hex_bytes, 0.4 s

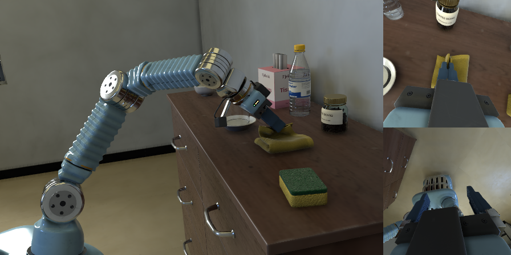R -329 224 411, 0 100 0, -55 0 -83, 94. L 188 301 902, 67 72 17, 24 0 -97, 5. Camera 354, -3 30 95, 100 9 0

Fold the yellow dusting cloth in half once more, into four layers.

80080080080080080000079177A82F800800800D79
